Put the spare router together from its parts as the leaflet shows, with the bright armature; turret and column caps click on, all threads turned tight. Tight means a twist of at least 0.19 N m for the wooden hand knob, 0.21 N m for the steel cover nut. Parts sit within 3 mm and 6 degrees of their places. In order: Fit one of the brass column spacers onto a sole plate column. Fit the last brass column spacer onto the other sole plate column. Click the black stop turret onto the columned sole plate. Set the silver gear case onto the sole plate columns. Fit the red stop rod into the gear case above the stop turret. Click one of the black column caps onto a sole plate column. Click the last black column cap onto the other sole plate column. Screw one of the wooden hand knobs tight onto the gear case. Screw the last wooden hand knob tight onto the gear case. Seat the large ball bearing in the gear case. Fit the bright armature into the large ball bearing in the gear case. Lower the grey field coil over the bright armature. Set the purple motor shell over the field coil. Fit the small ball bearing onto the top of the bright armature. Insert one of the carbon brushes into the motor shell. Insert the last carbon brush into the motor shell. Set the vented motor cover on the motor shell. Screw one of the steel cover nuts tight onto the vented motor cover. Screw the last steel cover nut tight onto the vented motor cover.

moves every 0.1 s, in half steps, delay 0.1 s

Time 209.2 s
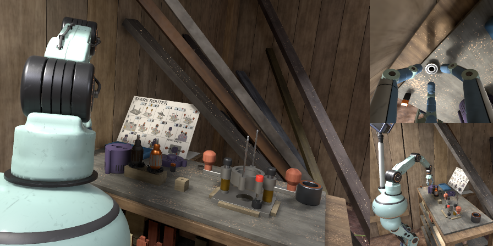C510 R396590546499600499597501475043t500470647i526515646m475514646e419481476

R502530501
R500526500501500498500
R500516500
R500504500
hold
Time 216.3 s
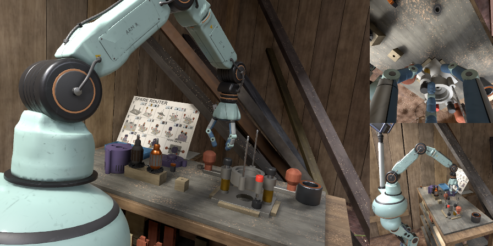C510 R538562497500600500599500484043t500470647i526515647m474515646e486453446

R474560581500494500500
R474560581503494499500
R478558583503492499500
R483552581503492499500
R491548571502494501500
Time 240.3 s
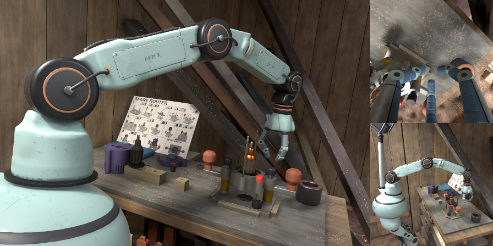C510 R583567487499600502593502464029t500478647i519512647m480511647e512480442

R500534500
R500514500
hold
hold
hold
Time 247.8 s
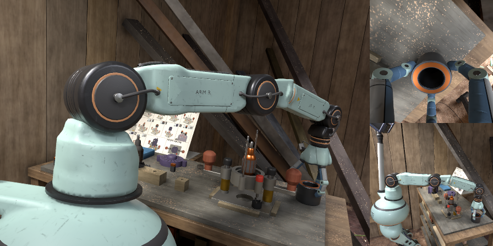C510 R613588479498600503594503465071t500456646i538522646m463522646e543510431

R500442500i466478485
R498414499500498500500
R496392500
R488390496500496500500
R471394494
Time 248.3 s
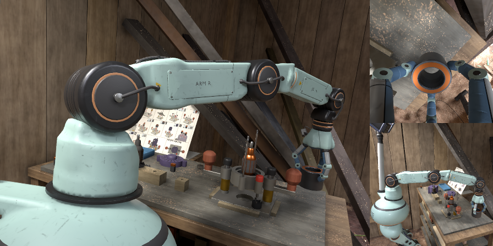C510 R613571479498600503594503466071t500456646i538522646m463522646e542500431

R453398492500496500500
R435406487
R422414485500498500500
R416424484500496500500
R413432485
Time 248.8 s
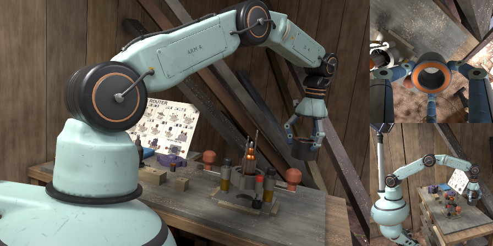C510 R600547477498600503595503469071t500456646i538522646m463522646e529466428

R409436485500498500500
R407438484500498500500
R405442483499496502500
R404450482499496502500
R412470484
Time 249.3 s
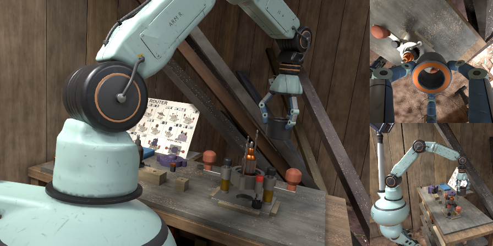C510 R575532472499600504596502472071t500456646i538522646m463522646e509442421

R420492486499498502500
R442526491499496502500
R467552494
R486562497
R496556500
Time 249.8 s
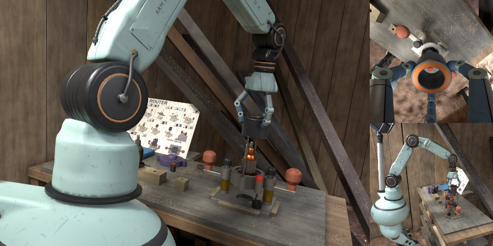C510 R557535468498600503597502474071t500456646i538522646m463522646e497434417

R500540500
R500524500
R500508500
R498498499
hold
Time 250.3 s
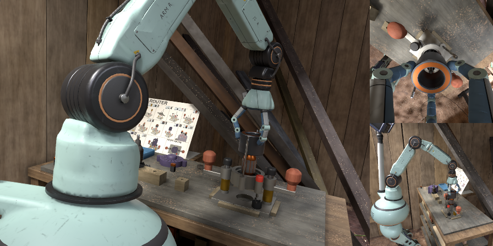C510 R556546468498600503597503474071t500456646i538522646m463522646e500437420

hold
hold
R499498497498498499500
R499502497
R498514499i466477485
R500528500
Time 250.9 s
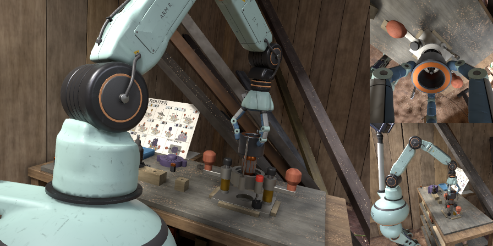C510 R556548468498600502597502475071t500456646i538522646m463522646e501437421

R500544500
R498550499
R498542499
R498530499
R500518500
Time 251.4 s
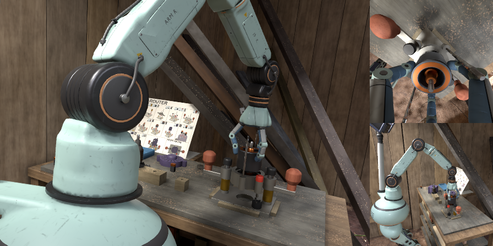C510 R556559468498600502597502475071t500456646i538521646m463522646e504441424

R500512500
R500508500
R498506499
hold
hold
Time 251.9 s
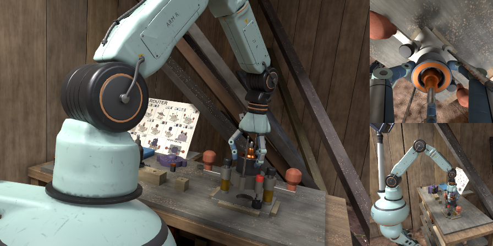C510 R556564468498600502597502475071t500456646i538521646m463522646e506443426

R498502499t500521495i473483491m525484491
R500500500t500507499i491494498m509494498
Rt500499500i501500500m499500500
Rt500497500i503501500m498502500
Rt500496500i504502500m496503500
Rt500495500i504503500m495503500
hold
Rt500499500i501501500
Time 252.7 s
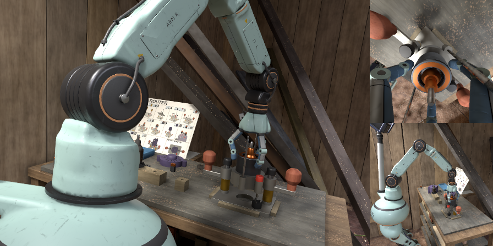C510 R556563468498600502597502475081t500451646i543524646m459525646e506443426

Rm499500500
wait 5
R498502499
hold
R500500500
hold
R500498500
R500488500
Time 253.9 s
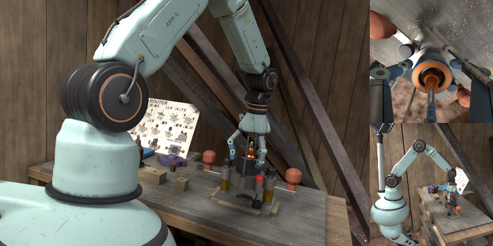C510 R556564468498600502597502475085t500450646i544525646m456525646e506443426

R500472500
R500448500
R500428500
R498418499
R497418501
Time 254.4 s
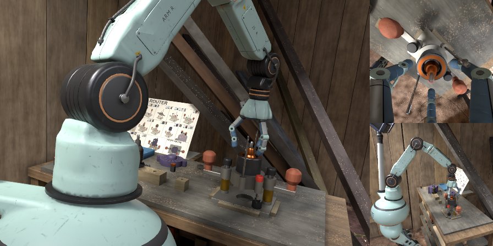C510 R556551468498600503597502475085t500450646i544525646m456525646e502439422

R490432506
R476452512t500494500i505503500m495503500
R449474526498502499500t500484500i513508500m486508500
R423494537
R408506545499504502500
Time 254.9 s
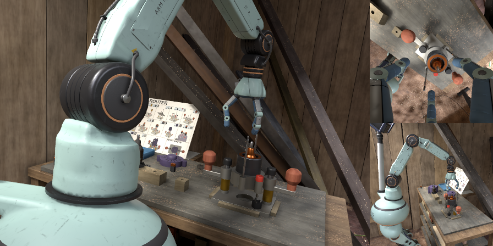C510 R545538473499600502597501474109t500436647i554531647m446532647e492433418

R403514545
R403518545500502500500m499500500
R402520547500502500500
R402520547
R402522547499502502500
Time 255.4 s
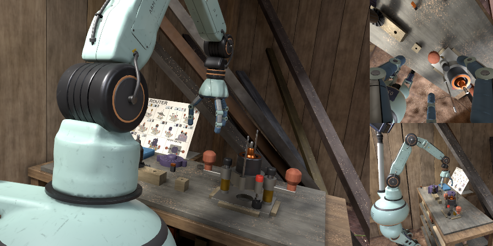C510 R521542484499600501596501472115t500434646i556533646m443533646e485431420

R402522547499504502500
R404522548
R405520546502502501500
R403520545502504501500
R403520545
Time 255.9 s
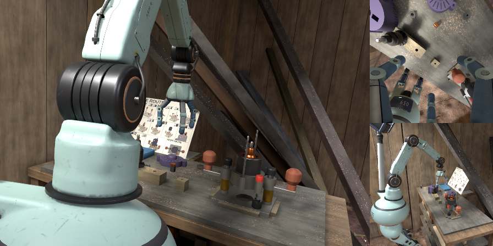C510 R495547496500600500595500469115t500434646i557533646m443533646e477434427

R402522547499502502500
R404520548499502502500
R403522545
R404524543502502501500
R406526544502504501500
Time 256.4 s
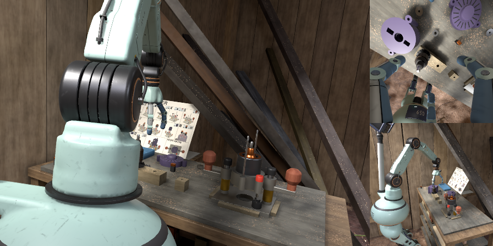C510 R468553508500600499594500467115t500434646i557533646m443533646e468439436

R408534545
R411542542499502502500
R429554534499502502500
R450562524
R474552511502502501500
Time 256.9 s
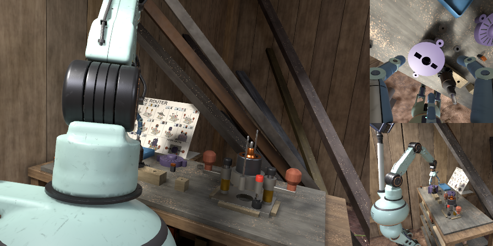C510 R446565518500600499594500465115t500434646i557533646m443533646e458450448

R492534503
R500516500
hold
hold
hold
hold
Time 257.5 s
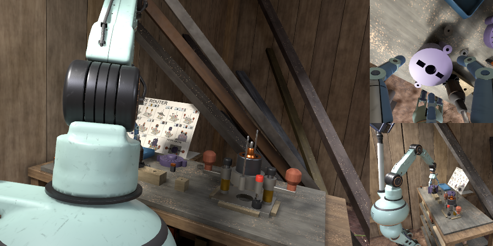C510 R444571519499600499593500464115t500434646i557533646m443533646e456455452

R500508500
R499518502
R499530502
R500536500
R500532500
R500522500
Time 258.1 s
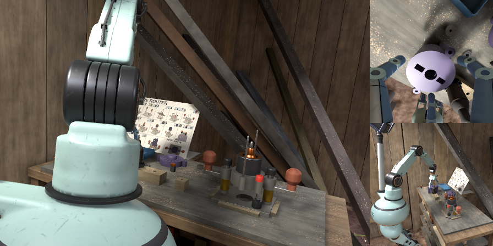C510 R444577519499600499593500464115t500434646i557533646m443533646e456458454

R500510500
hold
hold
Rt500507500i494497500m506497500
Rt500513500i489494500m511494500
Ri489494500m511494500
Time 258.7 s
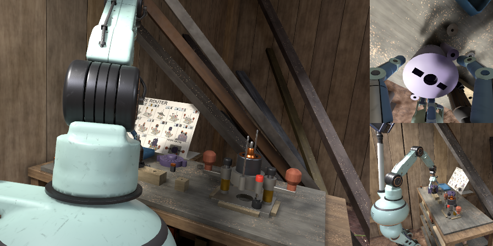C510 R444580519499600499593500464113t500435646i555532646m444532646e456460455

Rt500504500i495497500m505497500
Rt500499500i494496500m507496500
Rt500511500i480488498m521487498
Rt500523498i467481493m533480493
Rt500527498i464480492m536479492
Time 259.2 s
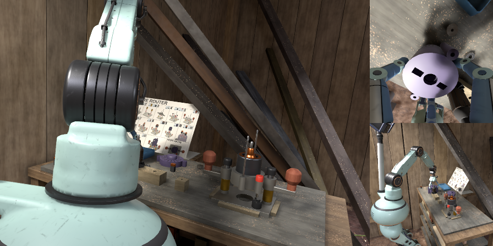C510 R444580519499600499593500464097t500441647i548527646m451528646e456460455

Ri465481492
Rt500527497
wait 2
R500490500
R500474500
R500452500
R500432500
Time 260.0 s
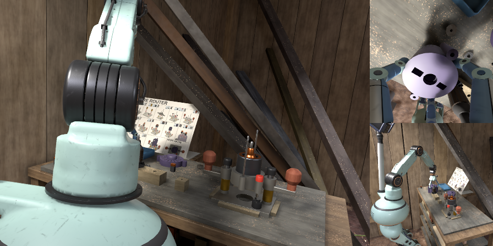C510 R444577519499600499593500464095t500442647i547526647m451527646e456458454

R500414500
R500402500
R503396499
R509396496
R527402487
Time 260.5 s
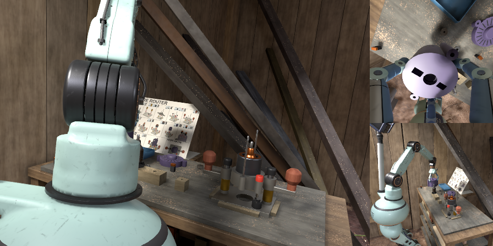C510 R444552519499600500593501464095t500442647i547526647m451527646e457448446

R548414477
R567432469
R580444462i466481491m535479492
R589458458
R594468456
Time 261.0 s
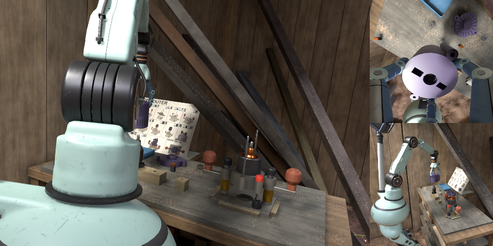C510 R460533512499600500593501464095t500442647i547526646m451527646e464437433

R594474456
R597476455
R595478454499500497500
R595478454
R594478456
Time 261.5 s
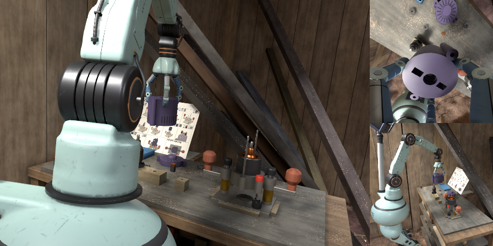C510 R486527500499600500593501464095t500442647i547526646m451527646e471430422

R597478455
R595478454
R595478454i467480491m535478492
R597478455
R597478455
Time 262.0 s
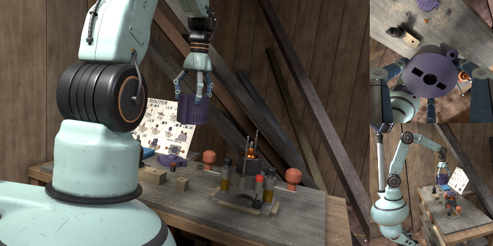C510 R512521488499600500593501464095t500442647i547526646m451527646e477428415

R595478454
R594478456
R594478456
R597482455
R592490455
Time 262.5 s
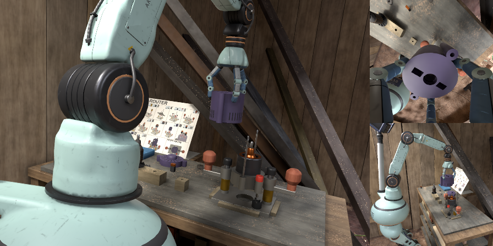C510 R538516476499600500593501464095t500442647i547526646m451527646e484428413

R585496460
R563512469
R540524482
R518528491m534477492
R505524498
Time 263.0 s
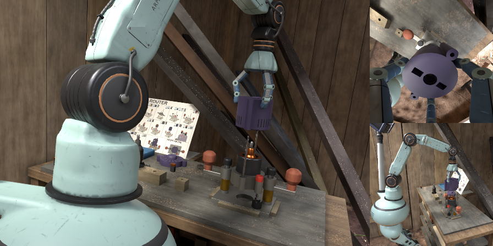C510 R556519468499600500593501464095t500442647i547526646m451527646e493431414

R500514500
R498504499
hold
hold
hold
R502500501
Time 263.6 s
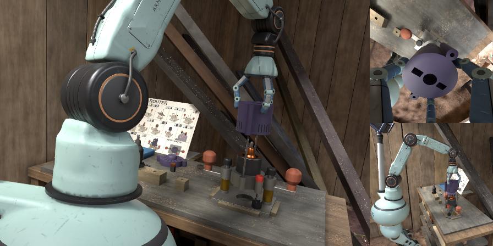C510 R556522468499600500593500464095t500442647i547526646m451527646e494431415

R504502502499500502500
R504504502
R504506502
R500508500
R498508499
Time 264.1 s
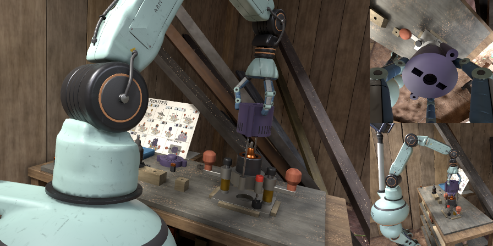C510 R557523468499600499593501464095t500442647i547526646m451527646e495432415

R500506500
Ri468479492
hold
hold
R498500499
R498506499
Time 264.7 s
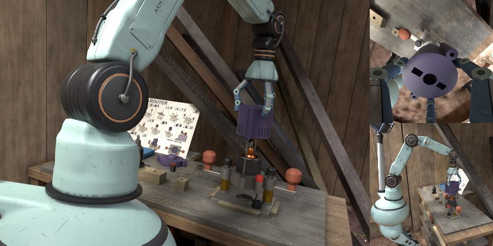C510 R557525468499600499593501464095t500442647i547526646m451526646e495433416

R500520500
R500536500
R500554500
R500562500502500501500
R500556500
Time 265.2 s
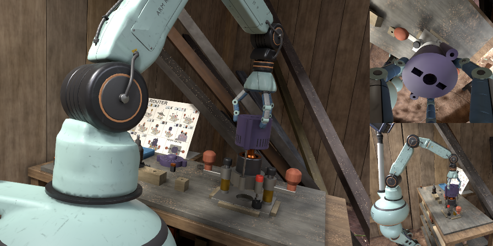C510 R557535468499600499593501464095t500442647i547526646m451526646e497434418

R500546500
R500546500
R500550500
R500546500
R500538500
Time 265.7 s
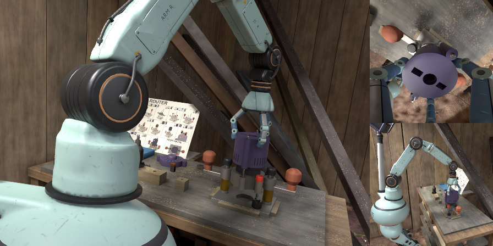C510 R557550468498600500593502464095t500441647i547526646m451526646e502439422

R500526500
R499516502
hold
R498500499
hold
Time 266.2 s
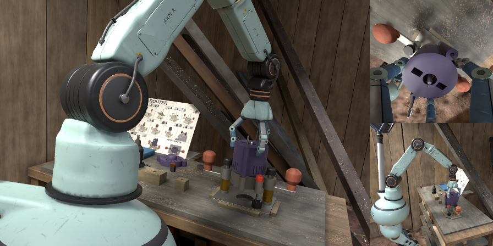C510 R557554468498600500593502464095t500441647i547526646m451526646e504441424

R500500500
R500502500t500521499i476484496m526482496
Rt500507500i492495500m509494500
Rt500499500i501501500m499501500
Rt500497500i503501500m497502500
Rt500496500i504502500m496502500
Rt500495500i507505500m495504500
Rt500498500m497503500
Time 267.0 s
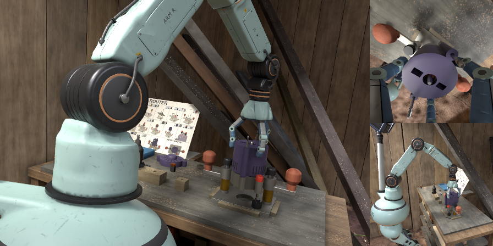C510 R557554468498600500593502464103t500438647i550527647m448528646e504440423

Rt500501500i503503500m499502500
hold
hold
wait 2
R500488500
R500470500
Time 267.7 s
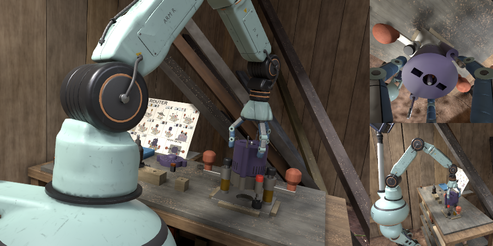C510 R557554468498600500593502464110t500437646i555531647m445531646e504441423

R500444500
R497426501t500507500i495497500m506497500
R487422507t500514500i490494500m511494500
R475432519t500512500i490494500m511494500
R454460533i490494500m511494500
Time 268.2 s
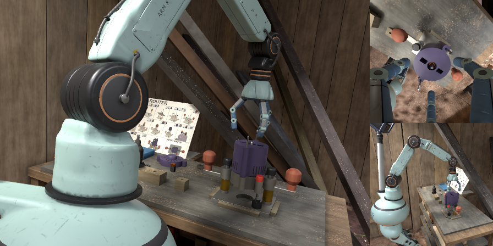C510 R555537469499600500593502464093t500447647i548527647m452527646e498435419

R436490546i490494500m511494500
R425518556t500503500i489494500m511494500
R419536558t500507500i489494500m510494500
R419548558500500500500t500512500i489494500m510494500
R421552559t500512500i489494500m510494500
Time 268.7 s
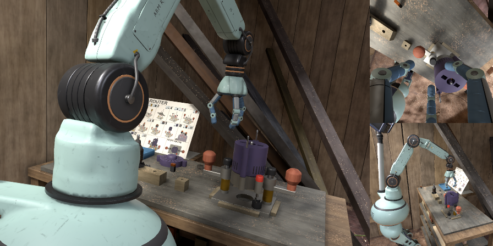C510 R536539482499600500593501464064t500455647i533519647m468518647e491434422

R421552559t500512500i495497500m504498500
R420552556t500511500i495497500m504498500
R420552556t500506498i491495497m509495497
R422552557t500504500i498499500m502499500
R422552557t500507498i491495497m508495497
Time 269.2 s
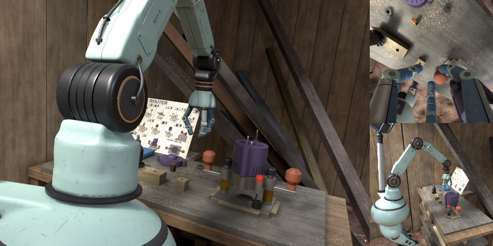C510 R514553498499600499593500464036t500471646i521512646m479512645e486439433

R422552557t500516495i483490492m517490492
R419552558t500499501i503502501m497502501
R419552558502498501500
R423554555
R423554555
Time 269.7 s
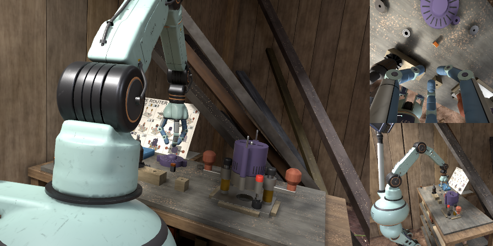C510 R493568513499600499594500465032t500474646i520512646m479512646e479449446

R423556555
R426560552
R437562544
R451560535
R472548520
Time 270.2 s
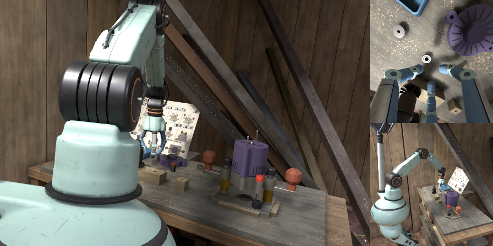C510 R474584526499600499594500465038t500473647i523513646m477514646e471464458

R489534508
R499516502
hold
hold
hold
hold
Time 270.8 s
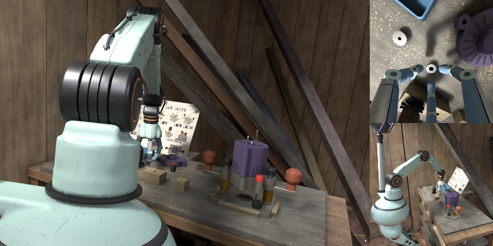C510 R471590528499600500594501465038t500473647i523513646m477514646e469470462

R501512498
R501526498
R500532500498500499500
R499526502
R500516500501500498500
